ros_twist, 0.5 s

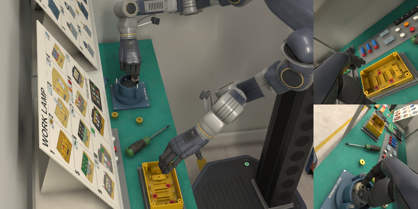R 454 -214 890, 0 0 -100, 11 99 0, 2, tips 15 35 124, 16 59 125, 7 45 64, -10 42 57, -22 41 52. L 426 247 939, 0 0 -100, -100 0 0, 96, tips 15 12 123, 21 -106 124, 4 -106 125, -13 -107 122, -28 -104 102. Base. Camera 794 1168 2146, -21 -68 -70, -96 27 3

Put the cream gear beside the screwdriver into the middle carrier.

right_twist: {linear: {x: 0.001, y: -0.003, z: -0.031}, angular: {x: 0.00, y: 0.00, z: 0.02}}
right_gripper: {position: 0.000}
right_thumb: {thumb_x: 0.002, thumb_y: 0.003, thumb_z: 0.000}
right_index: {index_x: 0.000, index_y: 0.000, index_z: 0.000}
right_middle: {middle_x: 0.000, middle_y: 0.000, middle_z: 0.000}
right_ring: {ring_x: 0.000, ring_y: 0.000, ring_z: 0.000}
right_little: {little_x: 0.000, little_y: 0.000, little_z: 0.000}
left_twist: {linear: {x: 0.000, y: 0.000, z: 0.000}, angular: {x: 0.00, y: 0.00, z: 0.00}}
left_gripper: {position: 0.096}
left_thumb: {thumb_x: 0.000, thumb_y: 0.000, thumb_z: 0.000}
left_index: {index_x: 0.000, index_y: 0.000, index_z: 0.000}
left_middle: {middle_x: 0.000, middle_y: 0.000, middle_z: 0.000}
left_ring: {ring_x: 0.000, ring_y: 0.000, ring_z: 0.000}
left_little: {little_x: 0.000, little_y: 0.000, little_z: 0.000}
cmd_vel: {linear: {x: 0.000, y: 0.000}, angular: {z: 0.000}}
